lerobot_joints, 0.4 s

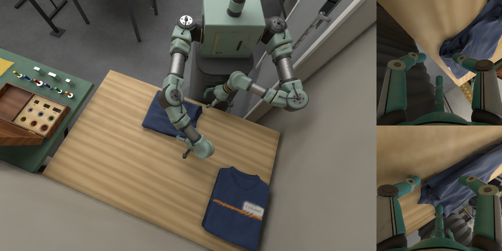R joints 88 15 -120 62 -110 118 -23, 496 -209 842, -47 -30 -83, -76 -34 55, 85, tips 0 -50 147, 43 25 147, -44 25 147. L joints 80 16 -106 139 -154 76 87, 280 -69 881, 7 -50 -87, 92 -31 25, 61, tips 0 39 147, 33 -19 147, -33 -19 147. Torso joints 363. Base. Camera 758 -249 1822, -32 5 -94, 2 100 4
{"right_j1.pos": 88.3, "right_j2.pos": 15.3, "right_j3.pos": -119.9, "right_j4.pos": 61.5, "right_j5.pos": -110.2, "right_j6.pos": 118.2, "right_j7.pos": -23.3, "right_grip.pos": 60, "right_thumb_x.pos": 0.0, "right_thumb_y.pos": -50.3, "right_thumb_z.pos": 146.7, "right_index_x.pos": 43.4, "right_index_y.pos": 25.3, "right_index_z.pos": 146.7, "right_middle_x.pos": -43.5, "right_middle_y.pos": 25.4, "right_middle_z.pos": 146.5, "left_j1.pos": 80.3, "left_j2.pos": 16.2, "left_j3.pos": -105.5, "left_j4.pos": 139.1, "left_j5.pos": -153.8, "left_j6.pos": 75.9, "left_j7.pos": 87.4, "left_grip.pos": 43, "left_thumb_x.pos": 0.0, "left_thumb_y.pos": 38.6, "left_thumb_z.pos": 147.0, "left_index_x.pos": 33.3, "left_index_y.pos": -18.9, "left_index_z.pos": 147.1, "left_middle_x.pos": -33.2, "left_middle_y.pos": -18.9, "left_middle_z.pos": 146.8, "t1.pos": 363.3, "forward.pos": 0.0, "left.pos": 0.0, "turn_left.pos": 0.0}

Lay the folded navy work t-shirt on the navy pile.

{"right_j1.pos": 88.6, "right_j2.pos": 16.8, "right_j3.pos": -120.5, "right_j4.pos": 64.7, "right_j5.pos": -110.1, "right_j6.pos": 118.8, "right_j7.pos": -22.3, "right_grip.pos": 59, "right_thumb_x.pos": 0.0, "right_thumb_y.pos": -50.7, "right_thumb_z.pos": 146.7, "right_index_x.pos": 43.0, "right_index_y.pos": 25.2, "right_index_z.pos": 146.7, "right_middle_x.pos": -43.4, "right_middle_y.pos": 25.4, "right_middle_z.pos": 146.5, "left_j1.pos": 80.3, "left_j2.pos": 16.3, "left_j3.pos": -105.5, "left_j4.pos": 139.1, "left_j5.pos": -153.7, "left_j6.pos": 75.9, "left_j7.pos": 87.4, "left_grip.pos": 43, "left_thumb_x.pos": 0.0, "left_thumb_y.pos": 38.8, "left_thumb_z.pos": 147.0, "left_index_x.pos": 33.6, "left_index_y.pos": -19.0, "left_index_z.pos": 147.1, "left_middle_x.pos": -33.4, "left_middle_y.pos": -18.9, "left_middle_z.pos": 146.8, "t1.pos": 363.3, "forward.pos": 0.0, "left.pos": 0.2, "turn_left.pos": 0.0}
